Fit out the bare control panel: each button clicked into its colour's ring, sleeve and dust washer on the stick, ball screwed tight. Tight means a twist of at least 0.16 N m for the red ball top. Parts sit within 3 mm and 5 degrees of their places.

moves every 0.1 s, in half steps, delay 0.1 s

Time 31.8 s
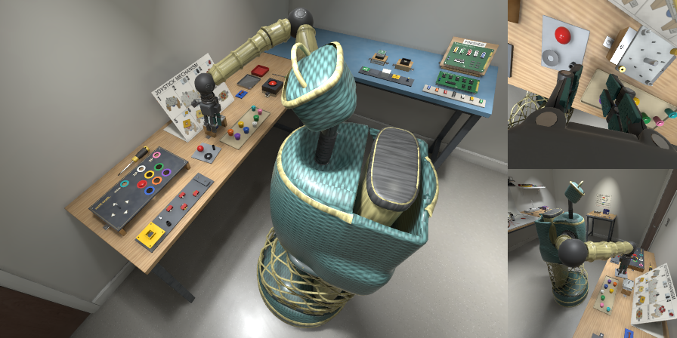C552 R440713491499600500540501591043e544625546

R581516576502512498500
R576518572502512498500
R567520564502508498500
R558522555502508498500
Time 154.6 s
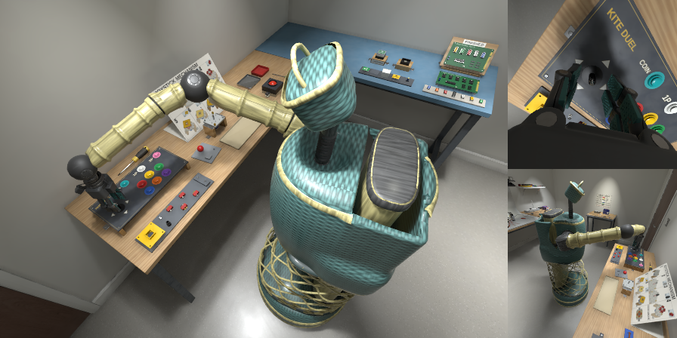C552 R347719385500600500505500600046e439638460

R573482591500506500500e558454599
R579492594500508500500e562464603
R580496596500508498500e566472602
R580498598500506498500e568476598
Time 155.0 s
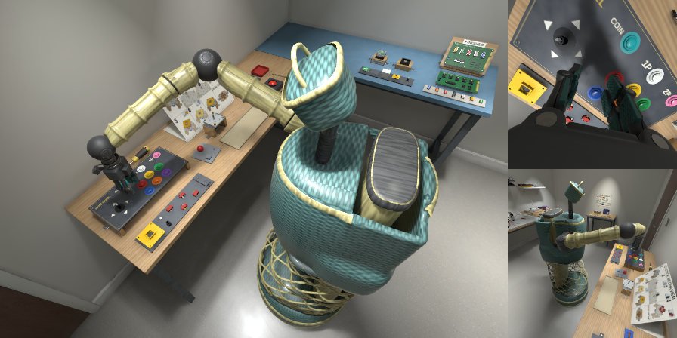C552 R361714403499600500509500600045e451628481

R580500596500506498500e571480593
R580502596500506498500e575484589
R580500596500506498500
R580500596500508498500
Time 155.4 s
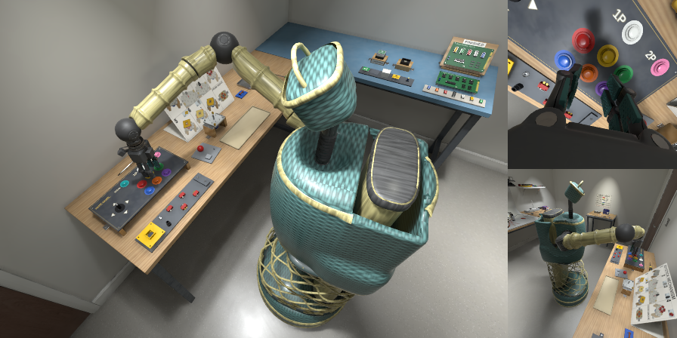C552 R378714424499600500514500599045e466624502

R582500598502508498500
R580502596502506498500
R577502594500506498500
R577506593500508498500
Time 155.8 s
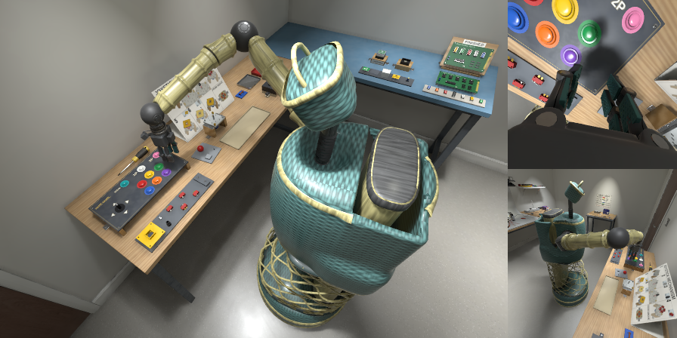C552 R395714446499600500519500598045e485622520

R575510589500508498500
R568514582502506498500
R558520571502504498500
R546526556502504498500
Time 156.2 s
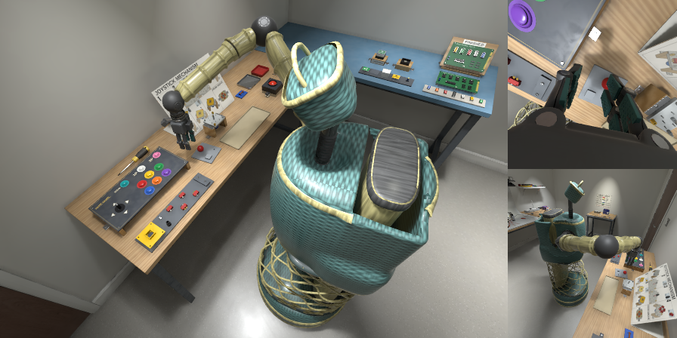C552 R410716465499600500524501597045e505625534

R532532540
R517532522500502498500
R507526507
R502518502
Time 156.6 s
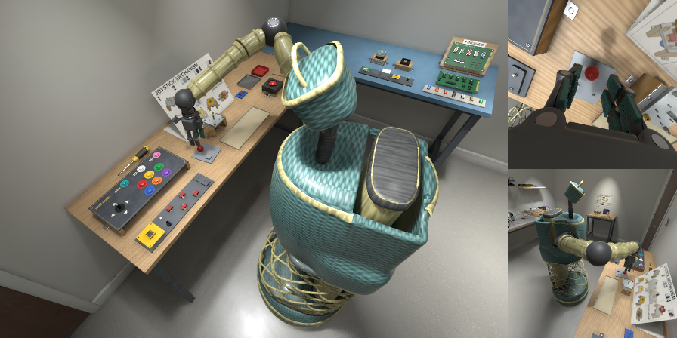C552 R417722475500600500526500597045e513630540

hold
R500504498
hold
hold
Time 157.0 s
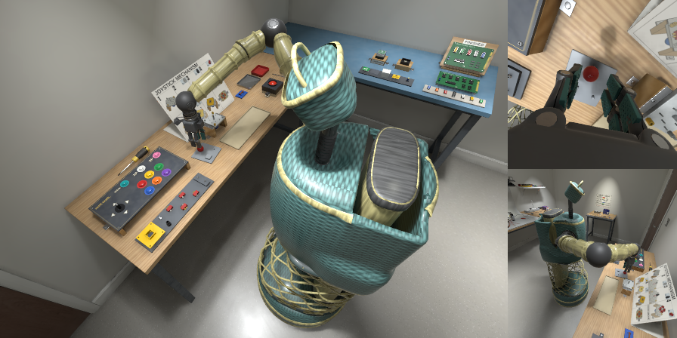C552 R418725475500600500526500596045e513631540

hold
R500508498
R497520496
R497536496
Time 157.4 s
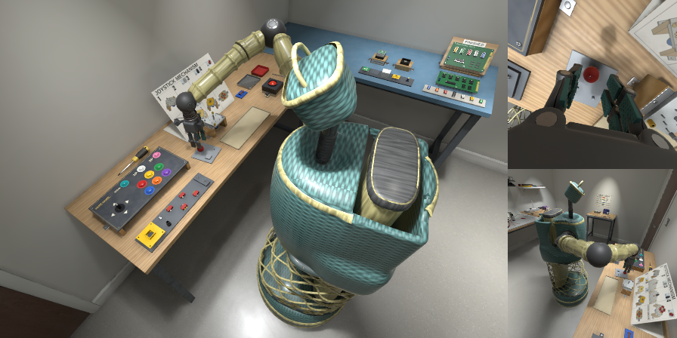C552 R417726475500600500526500596045e512631540

R497544496
R500540498
R500532498
R502520498
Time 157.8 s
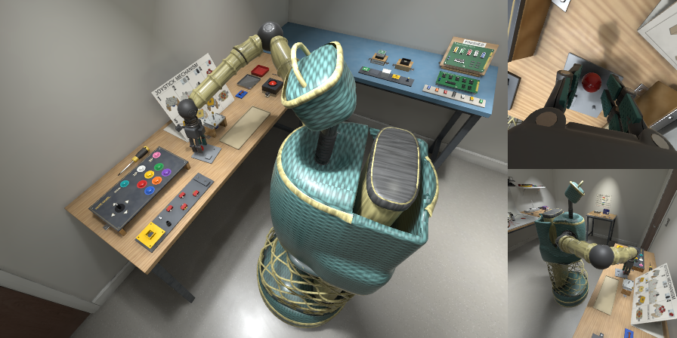C552 R417735474500600500526500596046e509634540

R500510500
R500502500
hold
R500500498500500502460
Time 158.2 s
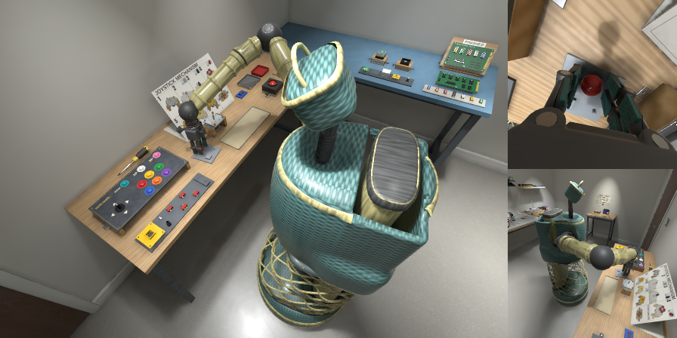C552 R417737474500600500526500596046e508635540

R500500500500500502460
R500498500500500500460
hold
hold
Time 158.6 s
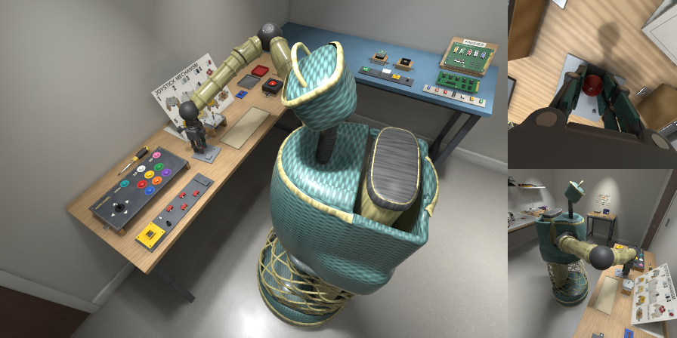C552 R417737474500600500526500596030e509635540

hold
R500494500
R500484498
R500462498500498500500
R495436495502496500500
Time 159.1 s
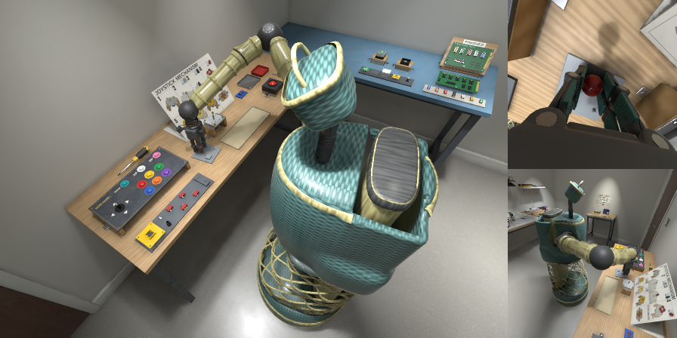C552 R417735474500600500526500596030e509635540

R481414478502492500500
R464404456500486500500
R449420434500484498500
R435440420500486500500
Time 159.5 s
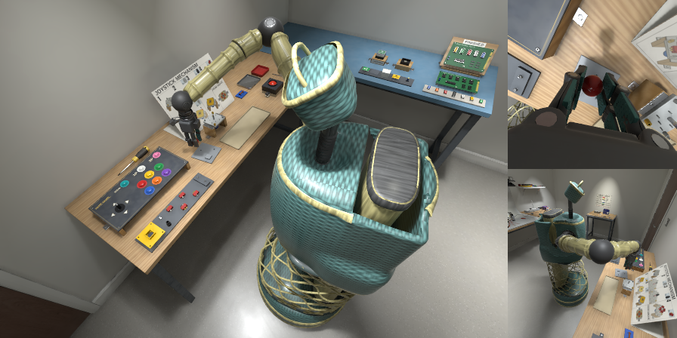C552 R413718469499600500520500598030e508627537

R423460407500486500500
R420476404500484500500
R420488402500484502500
R420496402500486502500
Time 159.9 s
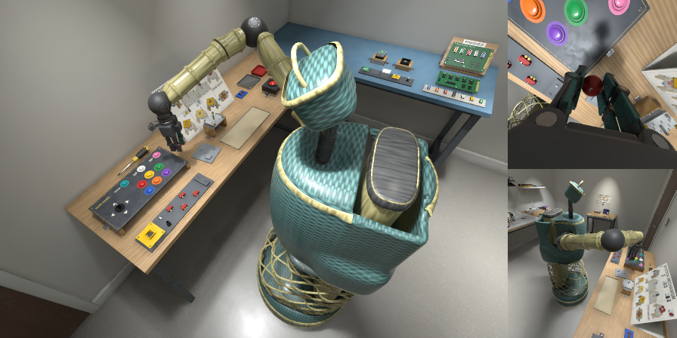C552 R398708450501600500509500600030e490621523

R420500400498486502500
R420502402498484502500e414508417
R418500402500484502500
R418500402500486502500
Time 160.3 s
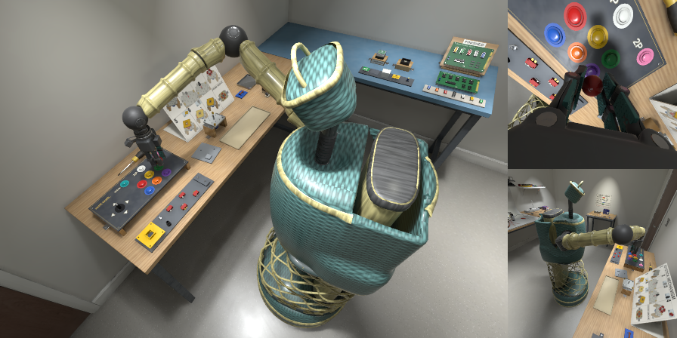C552 R381708428501600500497500600030e470622505

R418502400500486502500
R420504404500486502500
R423504407498486502500
R428504415498486502500e443526409
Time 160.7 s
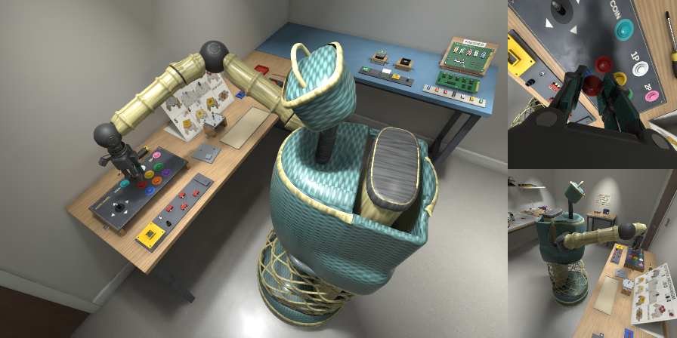C552 R364708406501600500486500599030e453627484

R435508424500488502500
R443510433501490504500
R455514448501492504500
R467518464500494502500
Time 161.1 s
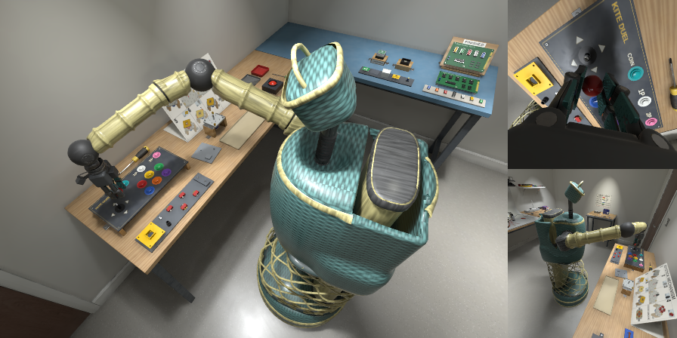C552 R350709389501600500477500597030e442633465

R483522482
R496520497
R501512504
hold
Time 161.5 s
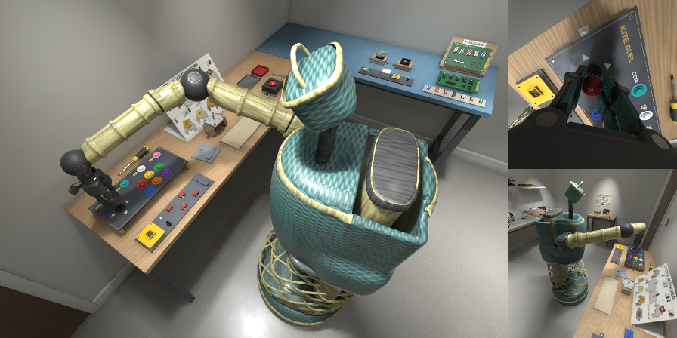C552 R346714384500600500475500597030e439637459

R500502500
hold
hold
hold
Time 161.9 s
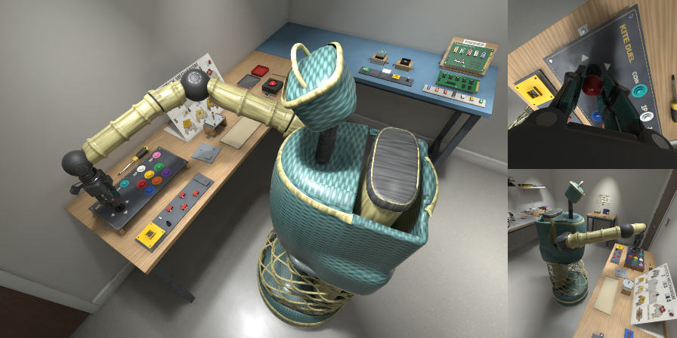C552 R346714384500600500475500597030e439638459

R500500500
R500504498
R500508500
R502510500
R502510500
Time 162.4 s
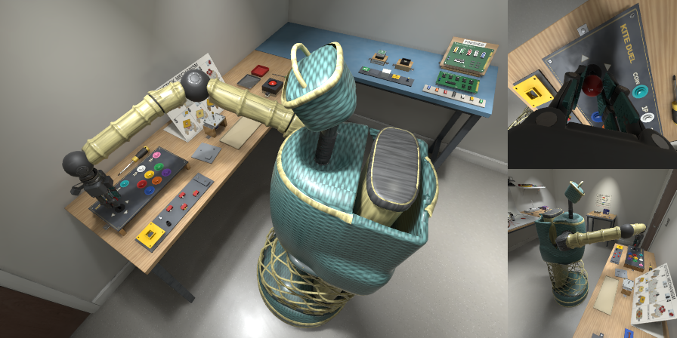C552 R346716384500600500475500597030e439638459

R500510500
R500508500
hold
R500500500
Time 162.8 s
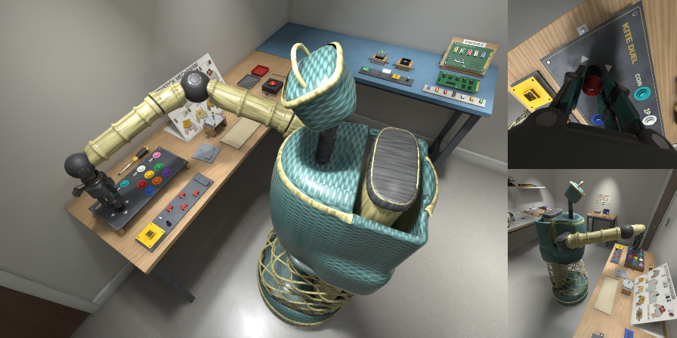C552 R346718384500600500475500597030e438639460

hold
hold
R500502500500544500500e506470483
R500504500500590500500
R500504500500608500500
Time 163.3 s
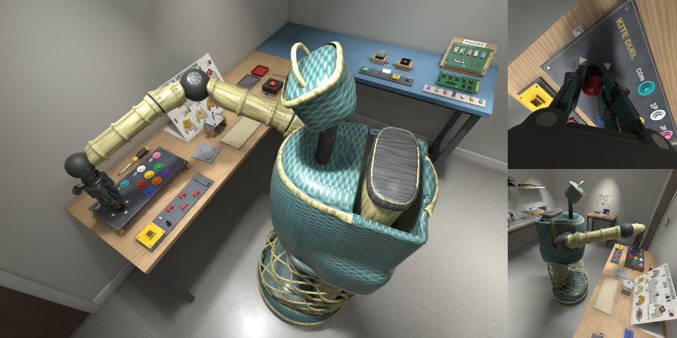C552 R346718384500600500496500600030e439637458

R500504500500610498500e507468477
R500504500500610498500
R500504500502608500500
R500504500502610500500e508470473
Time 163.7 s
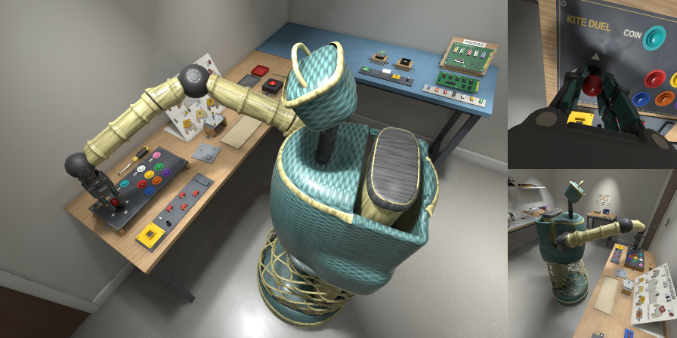C552 R346718384500600500571501571030e440630454

R500504500502610498500
R500504500502610498500e509468464
R500504500502612498500
R500504500502612498500e508470457
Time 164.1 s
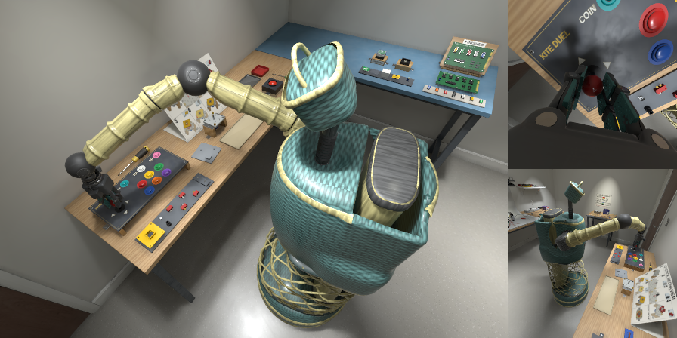C552 R346718384499600500600501496030e442623448

R500504500502614498500
R500504500502614498500e510472452
R500504500500614498500
R500504502500614498500e507476449
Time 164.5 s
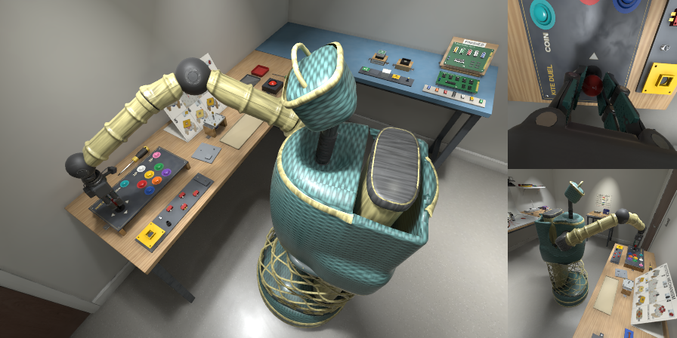C552 R346718384499600500563501422030e445616439

R500504502499616496500
R500504502499620496500e510480442
R500504502500614498500
R500504502502608498500
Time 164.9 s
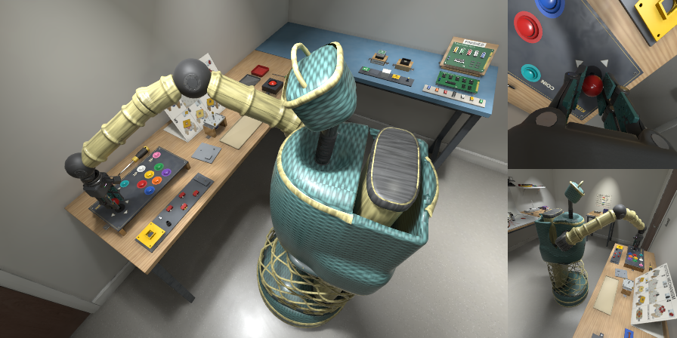C552 R346718384500600500481500402030e447611428

R500502502502606498500e505494475
R500500502502604500500e501498494
R501496504502604500500e500500500
R501494504502604498500e500500500
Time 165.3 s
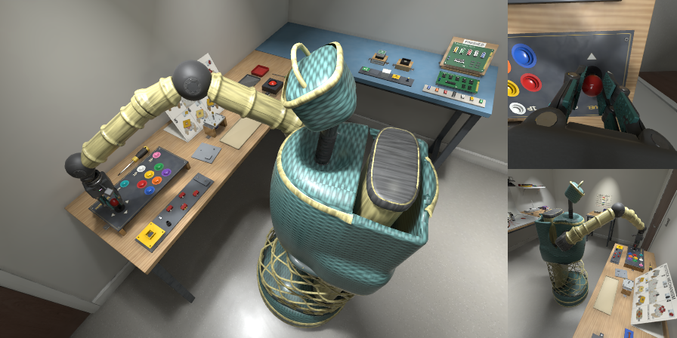C552 R346718383500600499417499444030e448609422

R501492504502598498500e500498500
R501492504502560498500e500498498
R501490504502522498500e500500498
hold
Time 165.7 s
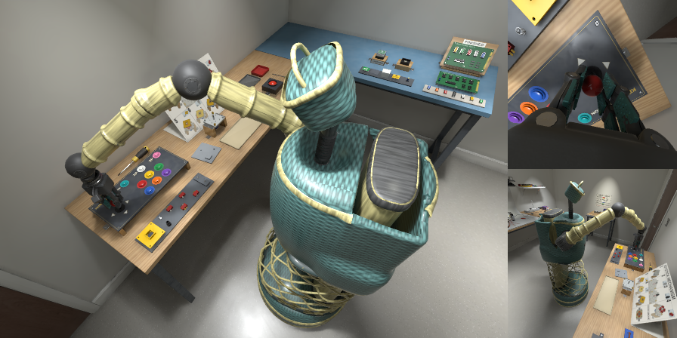C552 R346718383499600499400499497030e449609422

hold
R500496502502498498510
R500500502502492498500e493512523
R502502502500456498500e480534579
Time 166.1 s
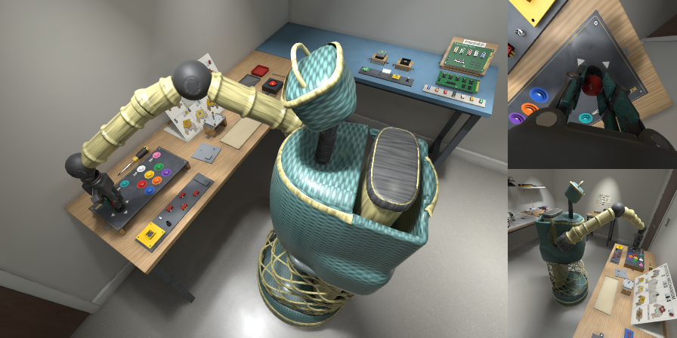C552 R346718384499600500400499497035e449609422

R502504500500416498500e470562623
R498500502500396500500e469580627
R498498500500390500500
R500498498498388500500
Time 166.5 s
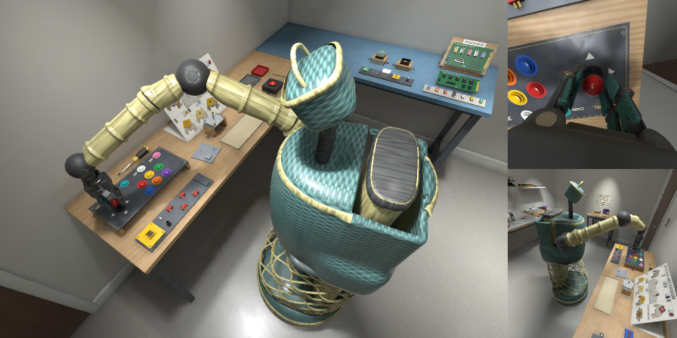C552 R346718384500600500420500440040e443620443

R499500496498390500500
R500500500500392500500
R500500500500392500500
R502500498498398500500e496516515
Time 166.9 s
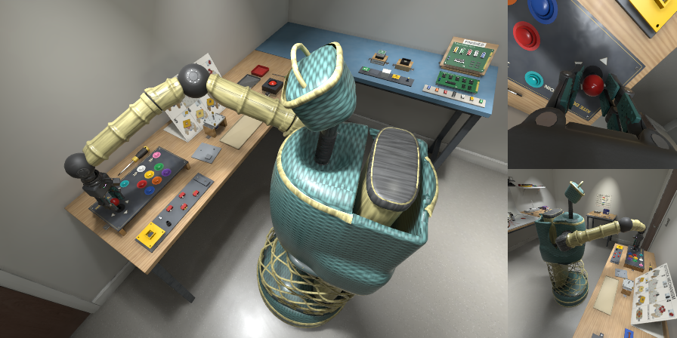C552 R346718384500600500490500401040e441629452

R500500498498404500500
R500500500500406500500
R500502502500402500500
R500500500500396502500
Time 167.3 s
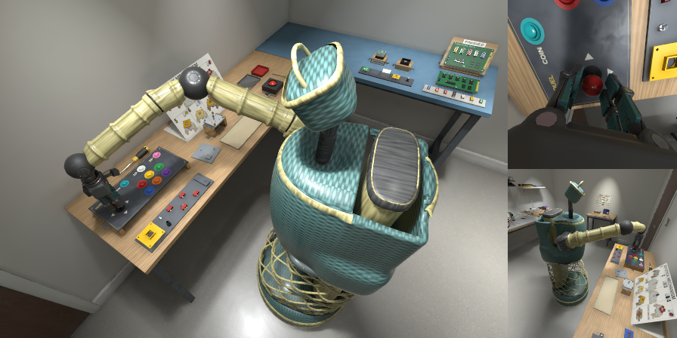C552 R346718384500600500559500419040e439633455

R502498498500394502500
R500498498500394500500e496524513
R500500500500392500500
R500502500500392500500
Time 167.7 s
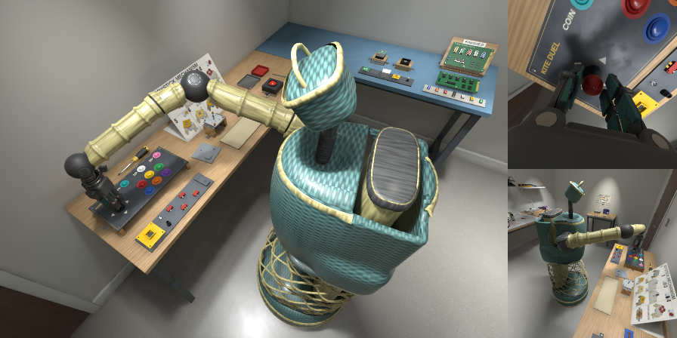C552 R346718384500600500599500486040e438639459

R500500500500394500500
R500500500500396500500
R500500498500398500500
R502500498500398500500e497516504
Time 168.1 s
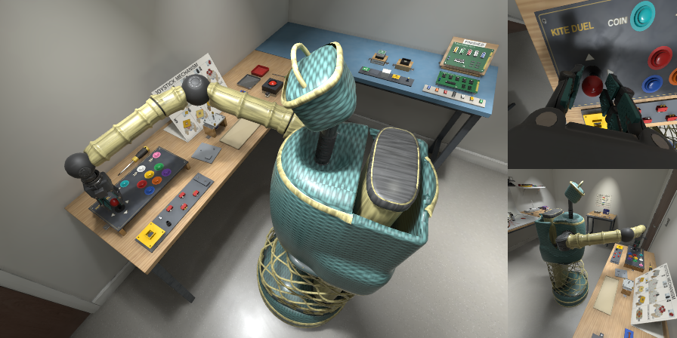C552 R346718384500600500579500561040e437645462

R500500500500398500500
R500498500500398500500
R500500500500410500460
R500500500500448500500
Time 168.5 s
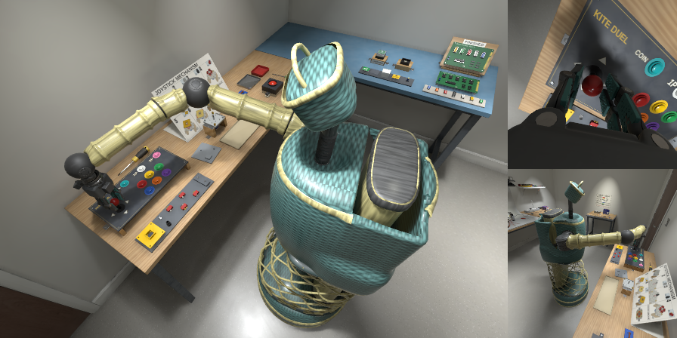C552 R346718384500600500516500599040e437649464

hold
hold
R502500500500514500500e501486496
R502500500500552500500e505472493
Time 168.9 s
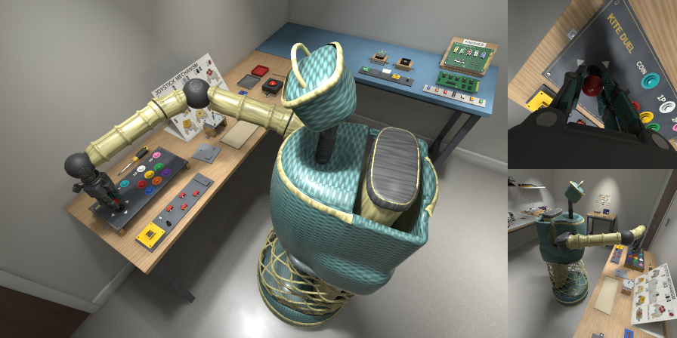C552 R346718384500600500503500600030e436650464

R502500500500588500500
R502500500500602500500
R502500500500604500500
R502500500500604498500
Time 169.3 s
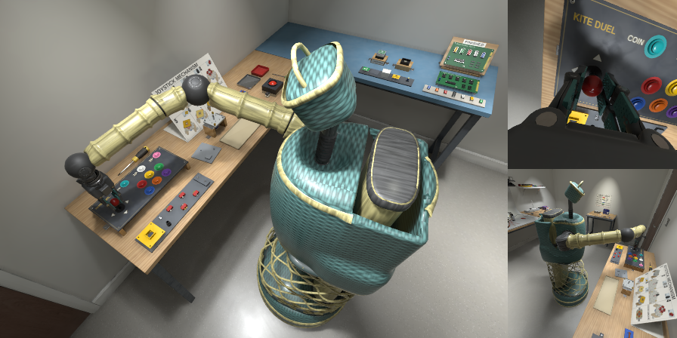C552 R346718384500600500561500579030e437645462

R500500498500606498500e504472483
R500500498500604500500
R500500498502604500500
R500500498502604498500
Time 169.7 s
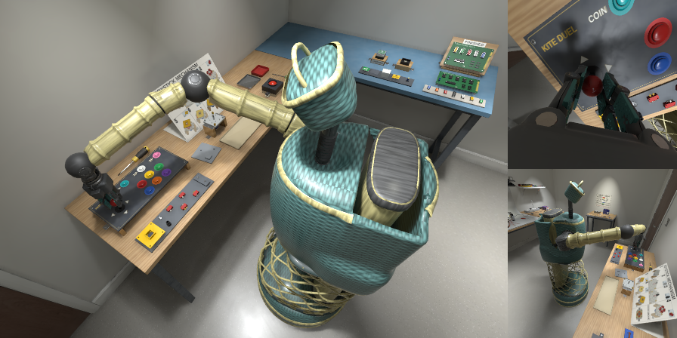C552 R346718384500600500599500512030e438639460

R500500498500606498500
R500500498500608498500e505472479
R500500500500608498500
R500500498500608498500
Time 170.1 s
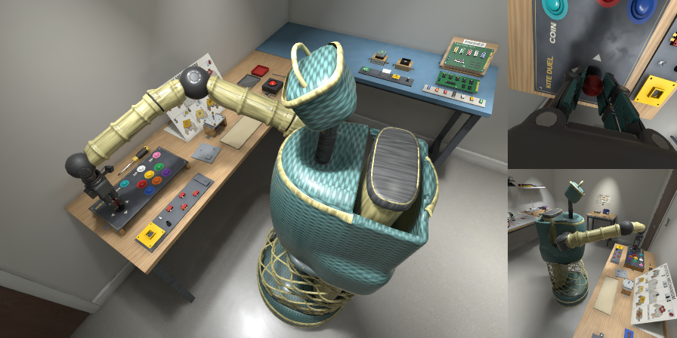C552 R346718384499600500578500437030e440634456

R498500500500608498500
R498500500500610498500e506468469
R498502500500610498500
R498502500500610500500
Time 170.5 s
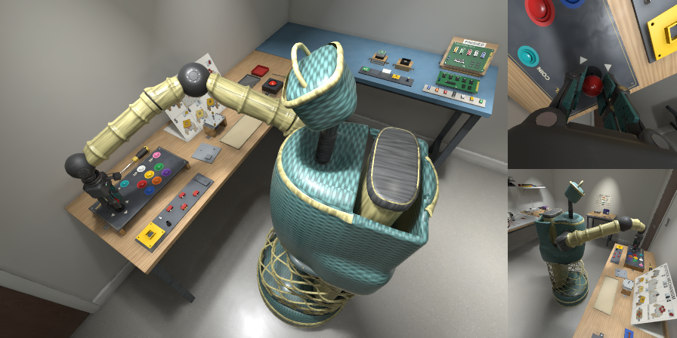C552 R346718384500600500508500400030e441627451

R498502500500610500500
R498502500500610500500e509470462
R498502502500612500500
R498502502502614500500
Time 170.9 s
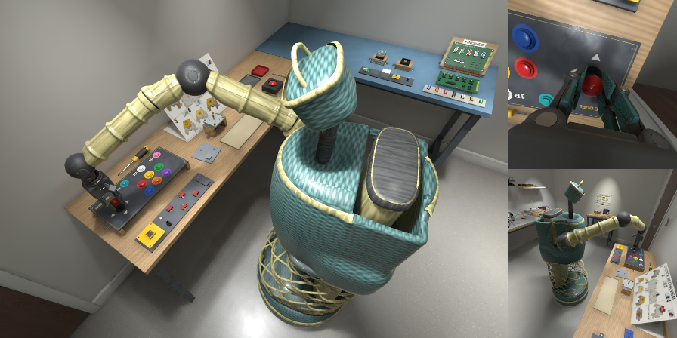C552 R346718384500600500432500427030e443621444

R500502502502614498500e512470452
R500502502502618498500
R500502502502610498500
R501502504502572498500
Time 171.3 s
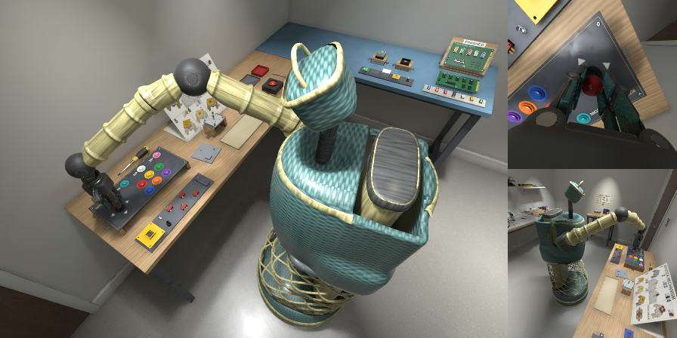C552 R346718383499600499400500504030e445614435

hold
hold
hold
R500500500500500500500
hold
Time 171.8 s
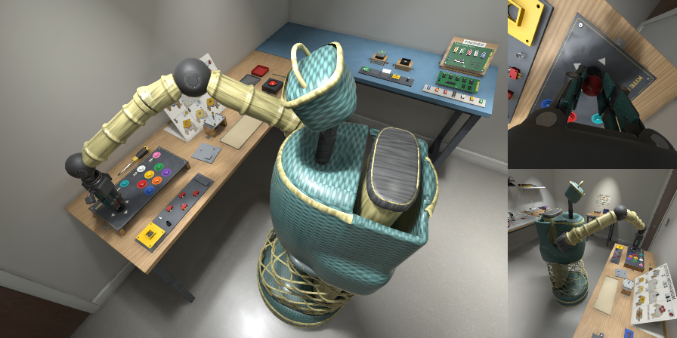C552 R346718383499600499403500525030e446612431

hold
hold
R500500500500500500500
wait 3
R500500500500500500510
hold
hold
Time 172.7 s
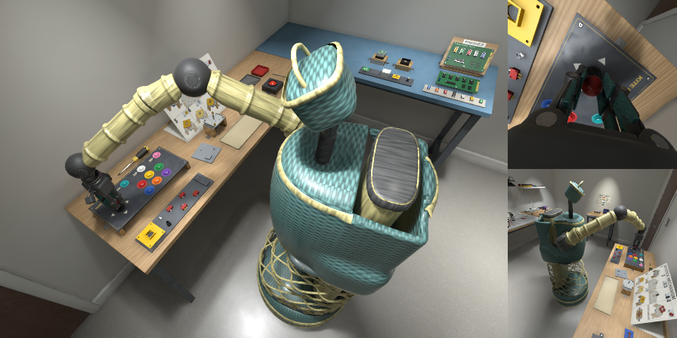C552 R346718383499600499403499526031e446612431

hold
R502500500500488500500e496508513
R502500500502448498500e483540565
R500502502502410498500e472574607
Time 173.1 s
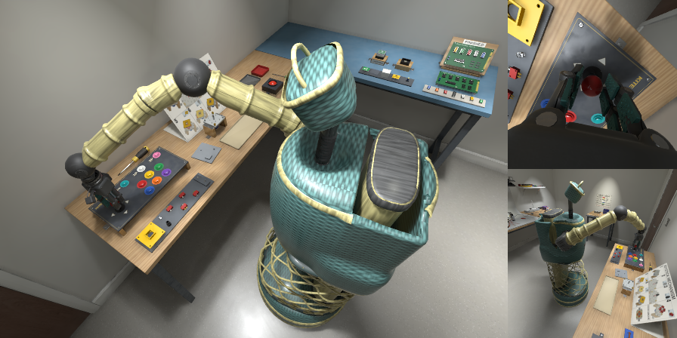C552 R346718383499600499402499522040e446613432

R497502506500396500500e476572594
R498500502498392500500
R501498496498390500500
R502500498498390500500
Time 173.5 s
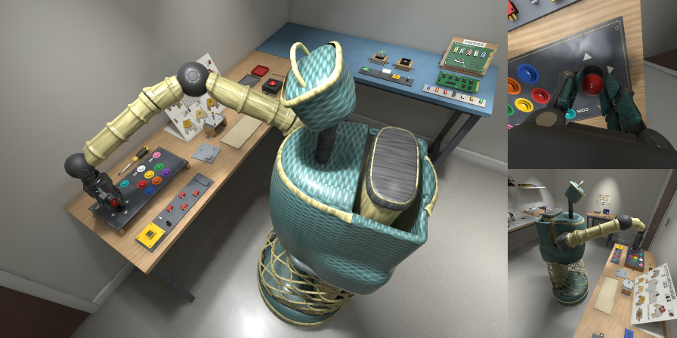C552 R346718384500600500413500451040e441626450

R498502502498392500500
R500500502500392502500
R502500500500394502500
R500498498500392500500
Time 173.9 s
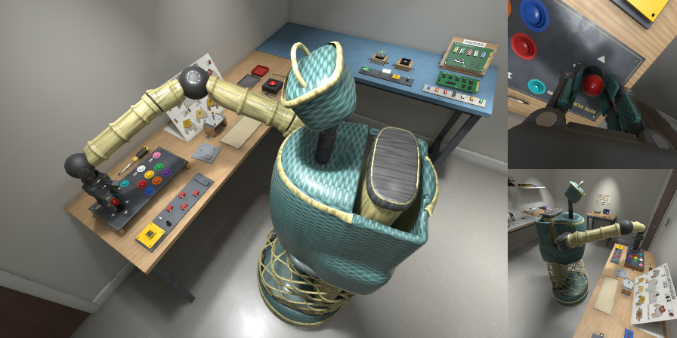C552 R346718384500600500476500403040e439633456

R500502500500392500500e494526513
R500500500500394500500
R502500500500396500500
R500500500500396500500
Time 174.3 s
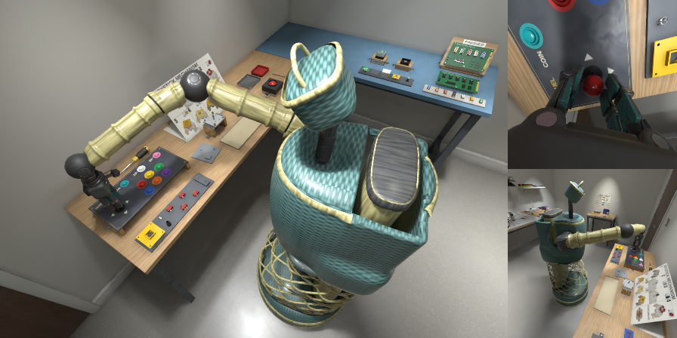C552 R346718384500600500554500416040e438639459

R498500500498396500500
R500500498500396500500
R502500498500396500500
R502500498500396500500
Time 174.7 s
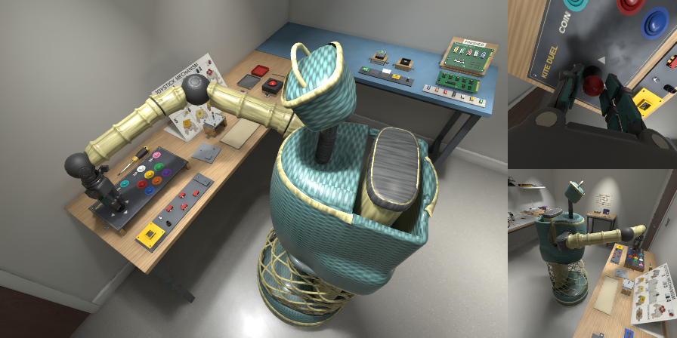C552 R346718384500600500597500478040e437645462

R500500500500396500500
R500500500500396500500
R500500500500396500500
R500500500500396500500
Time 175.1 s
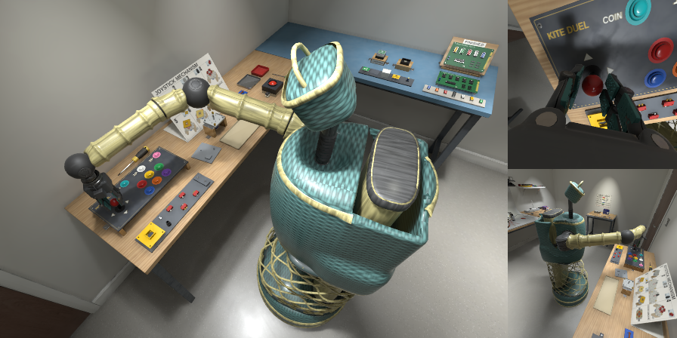C552 R346718384500600500585500553040e436650464

R500500500500396500500
R500500500500396500500
R500500500500412500460
R500498500500452500500
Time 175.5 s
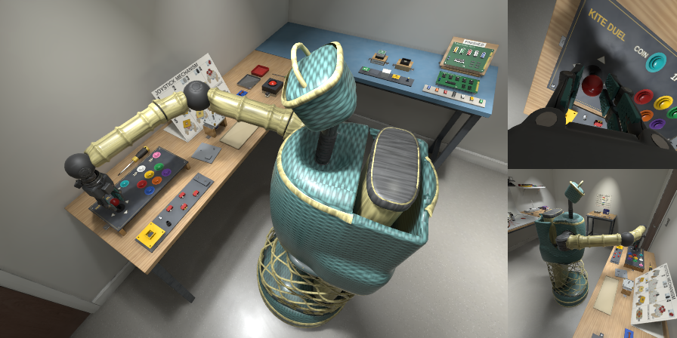C552 R346718384500600500523500597040e436654465

hold
hold
R502500500500518500500e504482497
R502500500500556500500e505468493
